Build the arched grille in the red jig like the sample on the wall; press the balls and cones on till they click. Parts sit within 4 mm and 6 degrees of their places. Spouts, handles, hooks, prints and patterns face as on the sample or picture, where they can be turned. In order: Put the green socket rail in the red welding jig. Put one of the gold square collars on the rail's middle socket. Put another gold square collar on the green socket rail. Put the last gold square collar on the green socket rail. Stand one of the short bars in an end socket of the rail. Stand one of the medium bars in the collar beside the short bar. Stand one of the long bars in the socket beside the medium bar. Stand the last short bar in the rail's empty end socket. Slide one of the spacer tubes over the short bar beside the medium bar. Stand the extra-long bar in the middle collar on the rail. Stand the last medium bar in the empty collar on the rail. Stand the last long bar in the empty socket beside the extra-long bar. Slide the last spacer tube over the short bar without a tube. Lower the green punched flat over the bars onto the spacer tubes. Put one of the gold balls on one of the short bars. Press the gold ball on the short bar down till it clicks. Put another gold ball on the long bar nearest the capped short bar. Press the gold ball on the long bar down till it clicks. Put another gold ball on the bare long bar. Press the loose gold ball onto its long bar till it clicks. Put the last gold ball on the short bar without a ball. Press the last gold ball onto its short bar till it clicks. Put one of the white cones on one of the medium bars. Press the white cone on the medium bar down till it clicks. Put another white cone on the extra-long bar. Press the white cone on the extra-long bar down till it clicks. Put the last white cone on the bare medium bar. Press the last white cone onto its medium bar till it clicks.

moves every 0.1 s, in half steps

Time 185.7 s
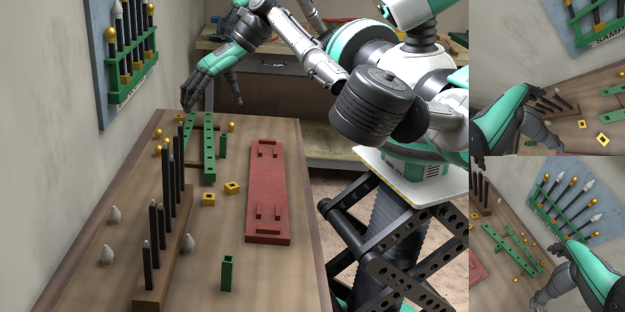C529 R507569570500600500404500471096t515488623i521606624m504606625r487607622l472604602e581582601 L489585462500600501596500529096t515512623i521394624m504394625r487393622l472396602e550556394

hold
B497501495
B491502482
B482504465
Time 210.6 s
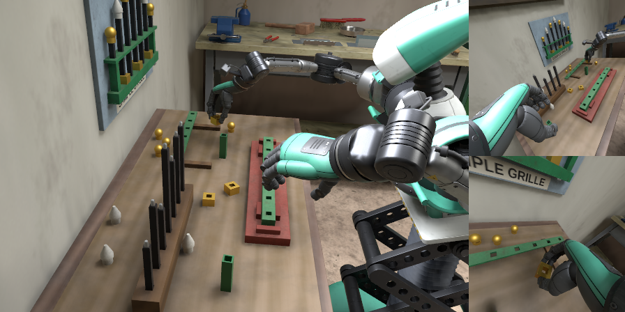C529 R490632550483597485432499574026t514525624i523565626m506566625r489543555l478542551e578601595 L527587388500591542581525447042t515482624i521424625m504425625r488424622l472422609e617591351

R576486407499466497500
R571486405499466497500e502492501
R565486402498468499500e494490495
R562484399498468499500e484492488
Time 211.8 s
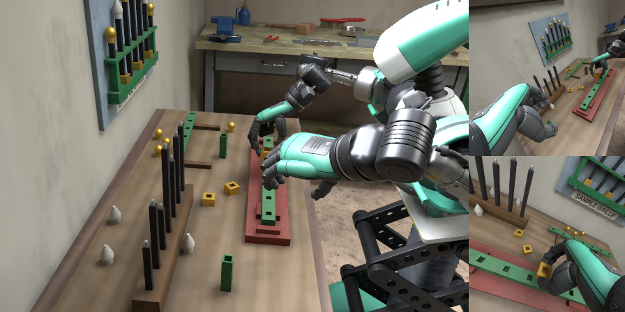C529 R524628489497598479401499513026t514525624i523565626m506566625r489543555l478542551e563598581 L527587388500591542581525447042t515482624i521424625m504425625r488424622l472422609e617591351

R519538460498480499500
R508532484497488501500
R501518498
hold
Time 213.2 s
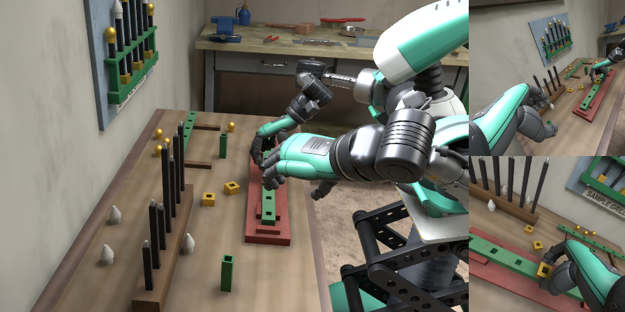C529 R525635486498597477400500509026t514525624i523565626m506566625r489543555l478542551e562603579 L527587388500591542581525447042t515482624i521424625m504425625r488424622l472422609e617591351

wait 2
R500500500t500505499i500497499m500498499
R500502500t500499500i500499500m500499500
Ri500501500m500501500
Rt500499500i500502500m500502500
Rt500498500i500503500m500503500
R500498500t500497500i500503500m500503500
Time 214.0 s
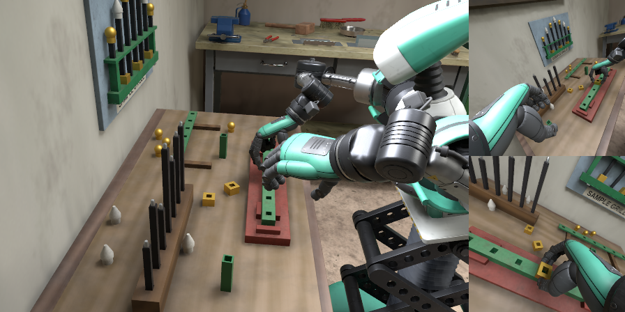C529 R525636486498597477400500509031t514522625i524568626m506568626r489543555l478542551e562603579 L527587388500591542581525447042t515482624i521424625m504425625r488424622l472422609e617591351

R500482500500498500500t500493500i500510500m500508500r500498504l501498503
R498468499502496501500t501495500i500508499l500499503
R491464496505484503500t501498500m500505500r500498507l500499504
R478470490510472502500r500500504l501497504
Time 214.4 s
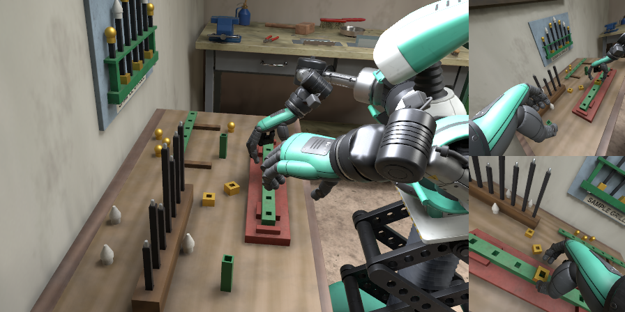C529 R524630485499598480400499501043t515517625i524576625m506576626r490541561l478541554e562601579 L527587388500591542581525447042t515482624i521424625m504425625r488424622l472422609e617591351

R455480483512464503500t500501500r500500504l501498504
R434488476512462503500l501499504e485488480
R425494472512462503500i500499500r500500502e480490471
R428498471512464503500r500500502e479494468
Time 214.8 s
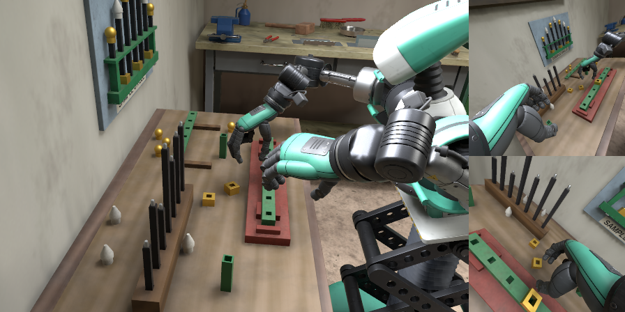C529 R511628481501599489403499475043t515518625i524576625m506576626r490541564l479539559e559599575 L527587388500591542581525447042t515482624i521424625m504425625r488424622l472422609e617591351

R440514477511464505500
R453530483511464505500r500499501
R468552487511464505500
R482564492509466504500
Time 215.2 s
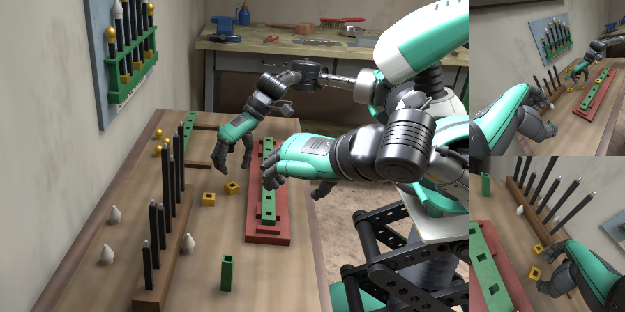C529 R502635478501600497413499451042t515518625i524575625m506576626r490540566l479539559e556601570 L527587388500591542581525447042t515482624i521424625m504425625r488424622l472422609e617591351

R493558497507478503500
R498538499504490502500
R500518500
hold
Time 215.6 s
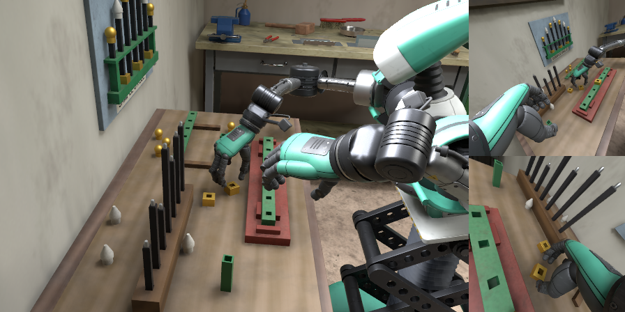C529 R502642478500600500417500445042t515518625i524575625m506576626r490540566l479539559e556605570 L527587388500591542581525447042t515482624i521424625m504425625r488424622l472422609e617591351

hold
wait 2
R502510501500498500500
R503522499
R503524499
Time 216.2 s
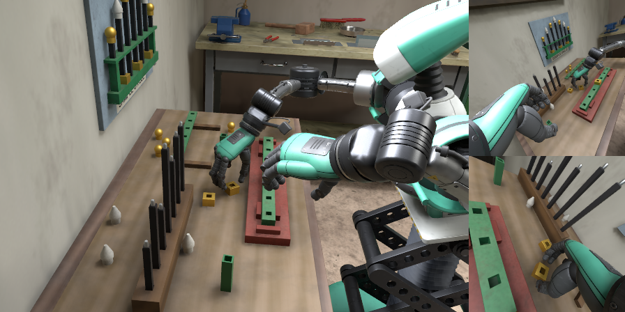C529 R502645477500600500417500444042t515518625i524575625m506576626r490540566l479539559e556606570 L527587388500591542581525447042t515482624i521424625m504425625r488424622l472422609e617591351

R500518500t500503500i500498500m500497500
R500512500t500505500i500495500m500494500e503500504
R500510500t500505500e501498503
Rt500505500i500495500m500494500
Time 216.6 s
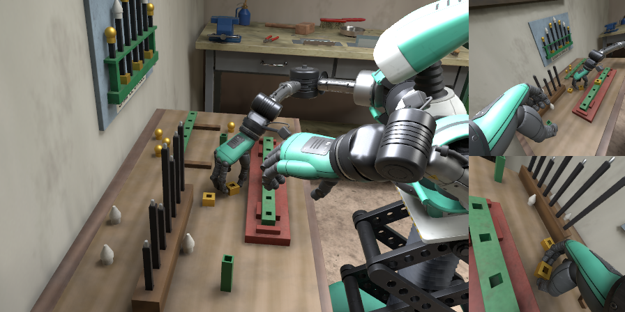C529 R502648477500600500417500444033t515522625i524571625m506570626r490540566l479539559e556606570 L527587388500591542581525447042t515482624i521424625m504425625r488424622l472422609e618591351

Rt500505500i500495500m500494500
Rt500505500i500495500m500494500
Rt500500499i500495500m500497500
Rt500503499i500499500m500498499
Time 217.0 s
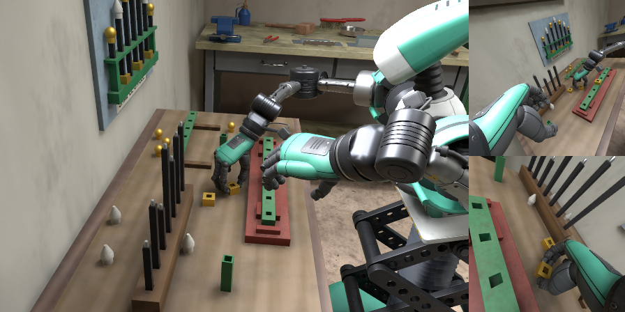C529 R502648477500600499417500444028t515523625i524566626m506566626r490540566l479539559e556606570 L527587388500591542581525447042t515482624i521424625m504425625r488424622l472422609e617591351

Rt500508498i500499499m500497498r500500499
Rt501513498i499498499m500495498r500500497l501500497
Rt501514497i499496499m500494498
Ri499495499r500500497
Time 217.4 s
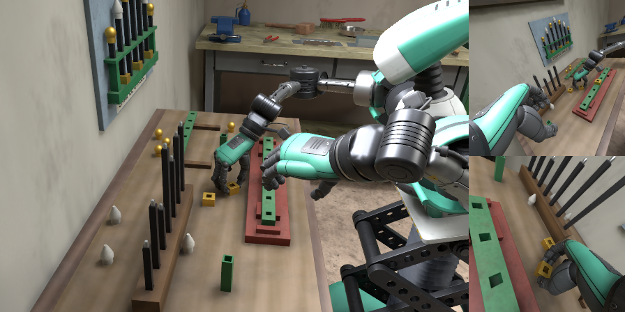C529 R502648477500600499417500444025t515526624i523567625m506566626r490540563l479539557e556607570 L527587388500591542581525447042t515482624i521424625m504425625r488424622l472422609e617591351

Rt501511498r500500497l501500498
R502496501500498500500l500500498
R501484503500494500500t500510498r500500497l500500498
R504470506500486500500r500501497l500500498
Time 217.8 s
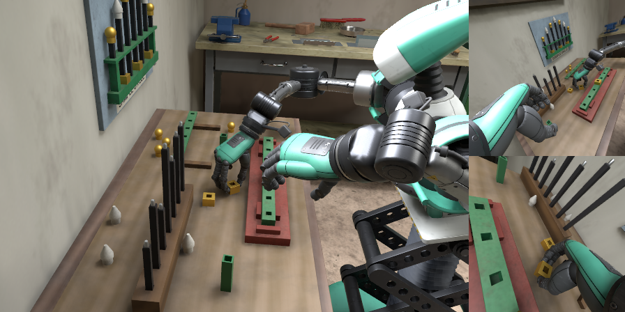C529 R502646478500600499419500442025t515526625i523567625m506566626r490540560l479539554e557606570 L527587388500591542581525447042t515482624i521424625m504425625r488424622l472422609e617591351

R514462522500476500500l500501498
R526460539500466500500r500501498l500501498
R537462557498462499500t500510498r500501498
R543468569498460499500l500501499
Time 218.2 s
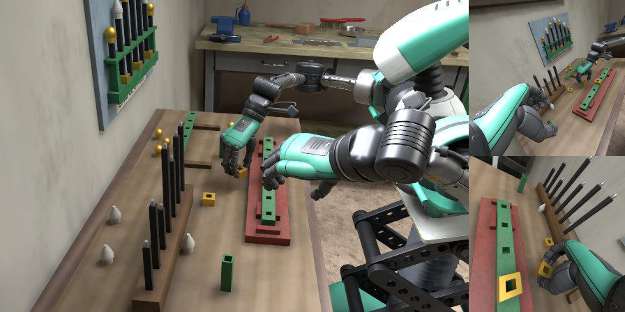C529 R508638486500600499434499425026t515526625i523567625m506566626r490541557l478540552e561604578 L527587388500591543581525447042t515482624i521424625m504425625r488424622l472422609e617591351

R548472573500460500500
R550472574500458500500i500496499r500501499l500501499
R550472574501458498500
R549474576501460498500e553490547
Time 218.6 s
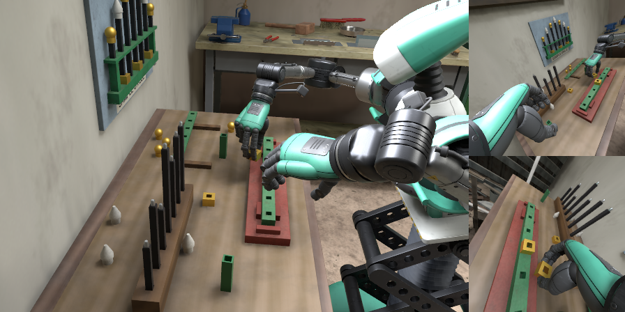C529 R518633501499600499459499409026t515526625i524567625m506566626r490542556l478541551e573604590 L527587388500591543581525447042t515482624i521424625m504425625r488424622l472422609e617591351

R549476576501460498500
R548482573501460498500
R539494558501460498500
R529506542501462498500
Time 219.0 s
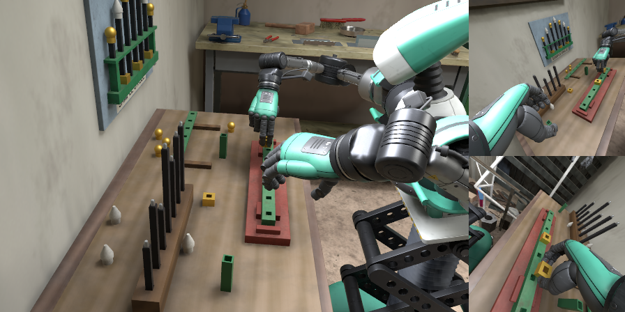C529 R526630514499600499485499401026t515526625i524567625m506566626r490542556l478541551e583603597 L527587388500591542581525447042t515482624i521424625m504425625r488424622l472422609e617591351

R516516523501474498500
R507520510501486498500
R501514503
hold
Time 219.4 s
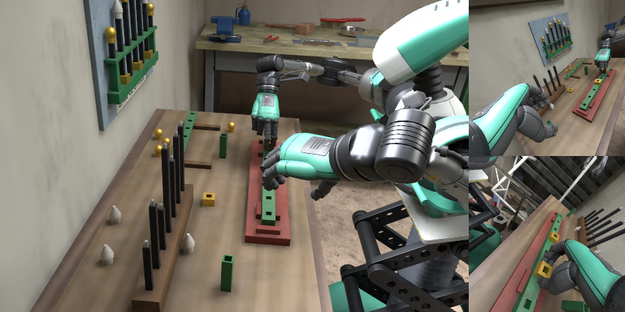C529 R528634516500600499495499400026t515526625i524567625m506566626r490542556l478541551e584605598 L527587388500591542581525447042t515482624i521424625m504425625r488424622l472422609e617591351

hold
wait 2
R501502498500498500500
R503506499502496501500
R502508501
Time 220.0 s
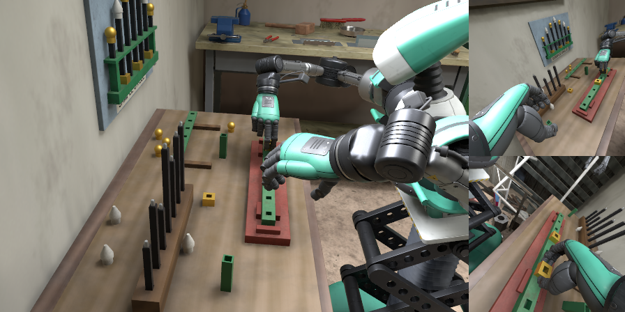C529 R528635516500600500496500400026t515526625i524567625m506566626r490542556l478541551e584605598 L527587388500591542581525447042t515482624i521424625m504425625r488424622l472422609e617591351

R500506500
R500504500
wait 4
Rt500505499i500498500m500497499
R500502500t500499500i500499500m500499500
Ri500501500m500501500
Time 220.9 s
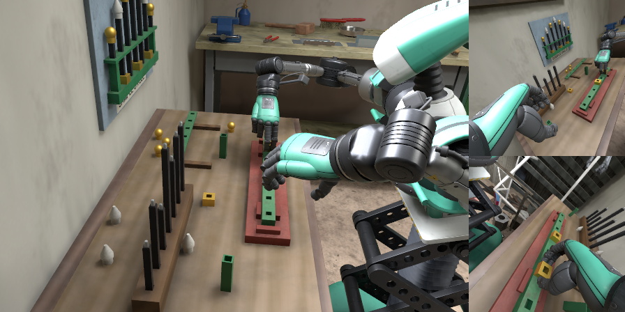C529 R528635516500600500496500400027t515524625i524567625m506566626r490542556l478541551e584605598 L527587388500591542581525447042t515482624i521424625m504425625r488424622l472422609e617591351

Rt500499500i500502500m500502500
Rt500499500i500503500m500503500
R500498500t500497500i500503500m500503500
R500484500t500493500i500507500m500508500r500500503l500500502
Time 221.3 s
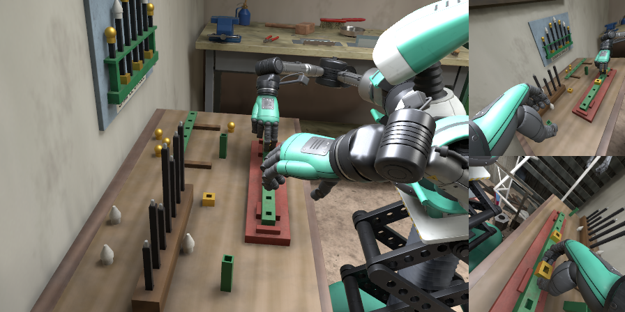C529 R528635516500600500496500400033t515522625i524570625m506570626r490542556l478541551e584606598 L527587388500591542581525447042t515482624i521424625m504425625r488424622l472422609e617591351

R499468497t500495500r500499504l500499503
R492462485m500505500r500497505l501498506
R479464470r500499505
R459476446501498498500r500499504l500500503e439490456
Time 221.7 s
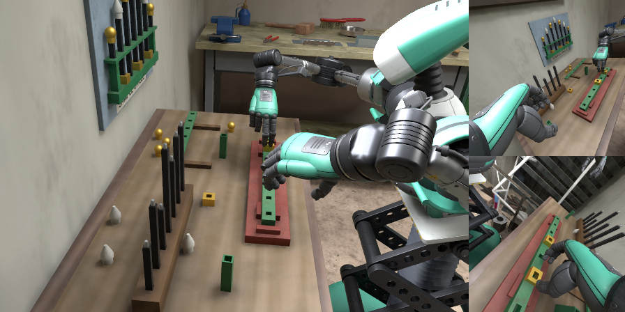C529 R525628512500600500496500400042t515518625i524575625m506576626r490540562l479539557e580604595 L527587388500591542581525447042t515482624i521424625m504425625r488424622l472422609e617591351

R444492426r500501503l500500502e428492442
R437506413500498500500r500500502l500500502e423496429
R436512411499498502500r500500502e428502422
R435514412499498502500e434502419
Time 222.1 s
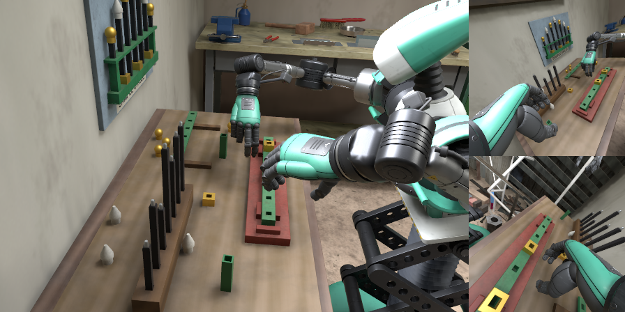C529 R512629495501600500498500400043t515518625i524575625m506576626r490540565l478539559e564603582 L527587388500591542581525447042t515482624i521424625m504425625r488424622l472422609e617591351

R435514412499498502500e441498413
R435514412499498502500e446496408
R434512410e453494403
R435520412499498502500e460498397
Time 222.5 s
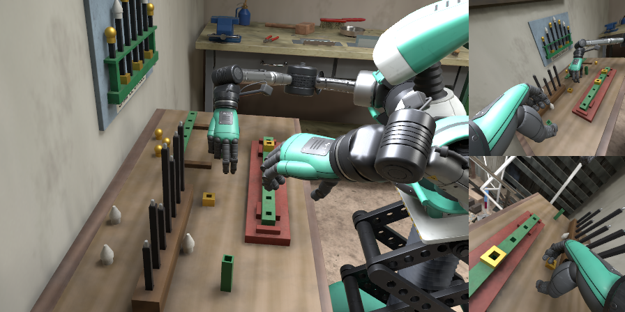C529 R498632477501600500500500400043t515518625i524575625m506576626r490540566l478539559e552602563 L527587388500591542581525447042t515482624i521424625m504425625r488424622l472422609e617591351

R438522416e469498395
R449532430e479502408
R462540449499498502500
R477540474
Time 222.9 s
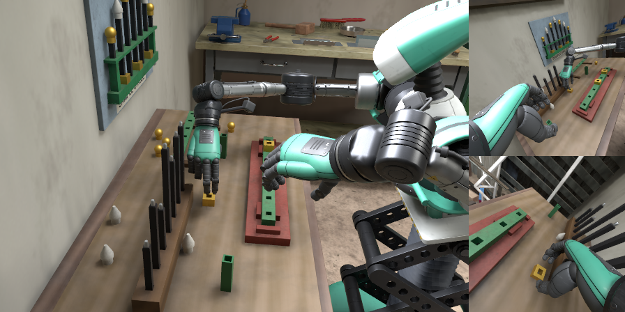C529 R489639464502600500501500400043t515518625i524575625m506576626r490540566l478539559e547603544 L527587388500591542581525447042t515482624i521424625m504425625r488424622l472422609e617591351

R491530491
R498516499
hold
hold
hold
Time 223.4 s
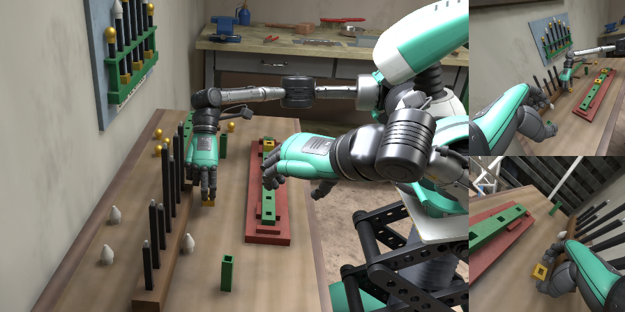C529 R488642464501600500501500400043t515518625i524575625m506576626r490540566l478539559e547605542 L527587388500591542581525447042t515482624i521424625m504425625r488424622l472422609e617591351

hold
R502512501499500502500
R503522499t500504500i500497500m500496500
R503526499t500506500i500495500m500494500
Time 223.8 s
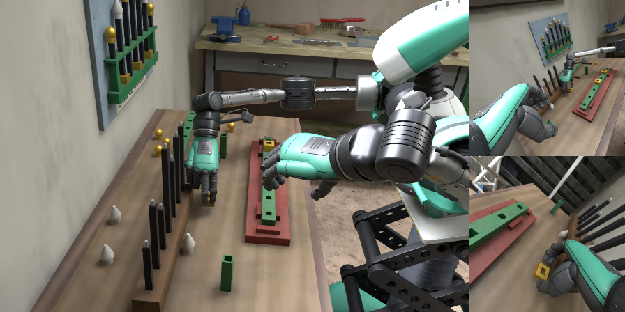C529 R488645463500600499501499400039t515519625i524574625m506574626r490540566l478539559e547606542 L527587388500591542581525447042t515482624i521424625m504425625r488424622l472422609e617591351

R500522500i500495500m500494500
R499514502t500505500i500495500m500494500
Rt500505500i500495500m500494500
Rt500505500i500495500m500494500
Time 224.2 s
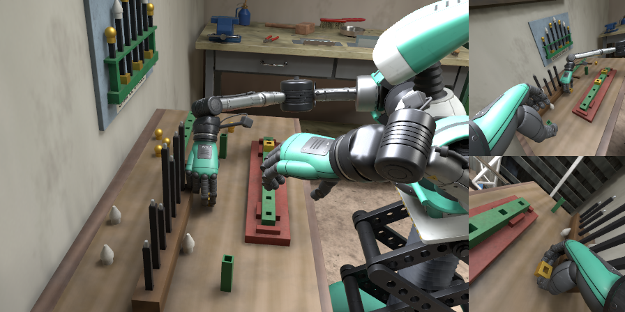C529 R488647464500600499501499400028t515525625i524568626m506567626r490540566l478539559e547608542 L527587388500591542581525447042t515482624i521424625m504425625r488424622l472422609e617591351

Rt500501499i500495500m500499499
R500500500t500504499i499499500m500497499
Rt500510498i499498499m500496498r500500499l501500499
Rt501514497i499496499m500494498r500500497l501500497
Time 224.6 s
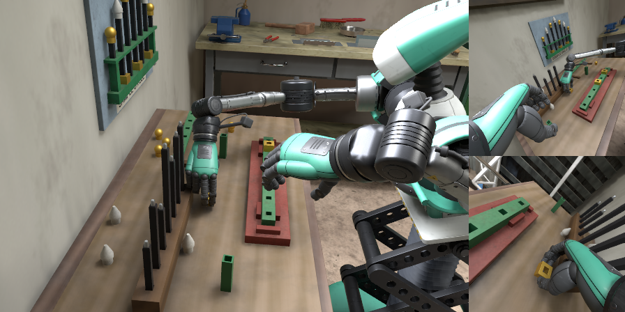C529 R488648464500600499501499400026t515525625i524567626m507566626r490540565l479539559e547608542 L527587388500591542581525447042t515482624i521424625m504425625r488424622l472422609e617591351

Rt501514497m500494498
Ri499494499m499493498r500500497
Ri499494498r500500497l500500498
R503496499l500500498
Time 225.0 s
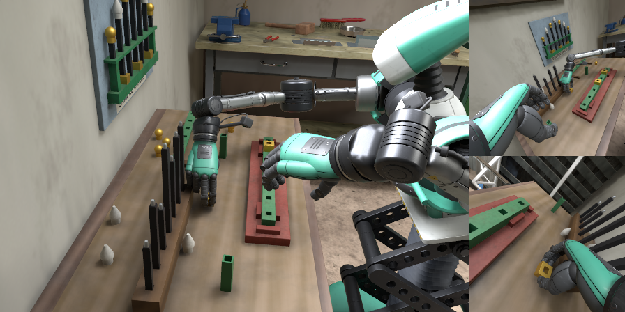C529 R488648463500600499501499400025t515526625i523566625m506566626r490540561l479540555e547608542 L527587388500591542581525447042t515482624i521424625m504425625r488424622l472422609e617591351

R505484498500502500500r500500497l500501498
R512468497
R542456491500504500500t501512497i500495499m500494498r500501497l500501498
R572450483l500501498e506480545
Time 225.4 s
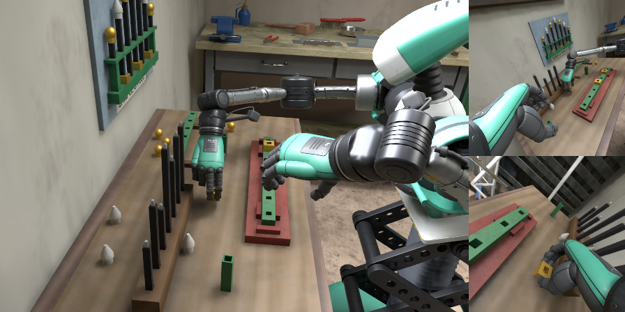C529 R494641462500600500499500400025t515526625i524567625m506566626r491540558l479541553e548606545 L527587388500591542581525447042t515482624i521424625m504425625r488424622l472422609e617591351

R594450478500504500500e508478550
R601454477500504500500r499501498l500501498e508478544
R604460476501504498500e508482535
R597462477499504497500e506482525
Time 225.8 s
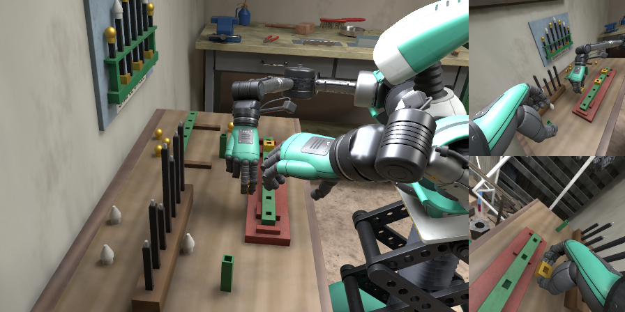C529 R514632457500600500496500400025t515526625i524567625m506566626r490541556l478542551e549602554 L527587388500591542581525447042t515482624i521424625m504425625r488424622l472422609e617591351

R580478480499504497500t500511498r500502499e505488518
R560494486
R533510491500502500500
R512520497
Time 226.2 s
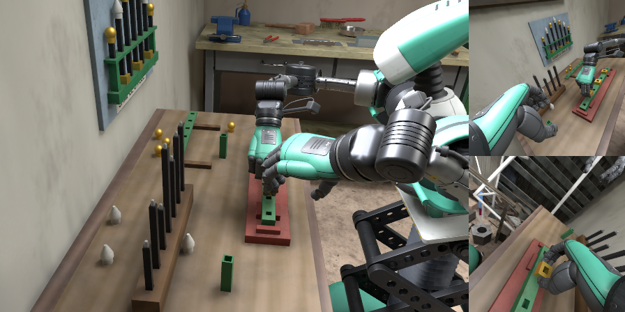C529 R524632454500600500494500400025t515526625i524566625m506566626r490543555l478542551e550600557 L527587388500591542581525447042t515482624i521424625m504425625r488424622l472422609e617591351

R503516499
hold
hold
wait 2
R500502500500498500500
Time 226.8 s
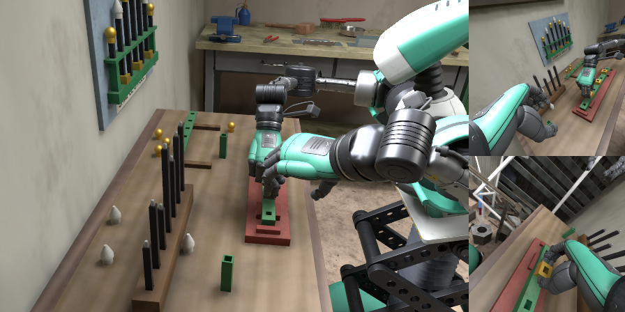C529 R524634454500600500494500400025t515526625i524566625m506566626r490543555l478542551e550601557 L527587388500591542581525447042t515482624i521424625m504425625r488424622l472422609e617591351

R500504500502496501500
R502506501
R502506501
hold
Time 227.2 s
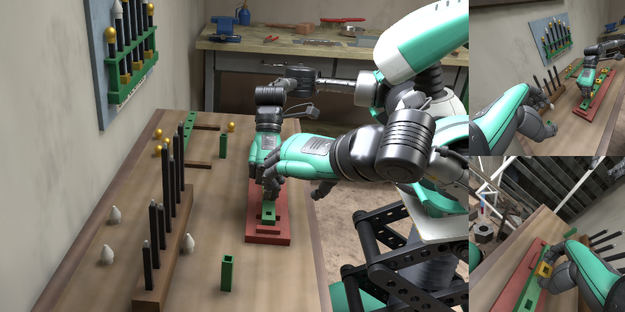C529 R525635454500600501496501400025t515526625i524566625m506566626r490543555l478542551e550602557 L527587388500591542581525447042t515482624i521424625m504425625r488424622l472422609e617591351

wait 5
R500500500
hold
hold
Lt500501501i500499501
Lt500507501i499491502m500509497r500506498l500502500
Lt500518501i497481501m501523480r501522487l503516497
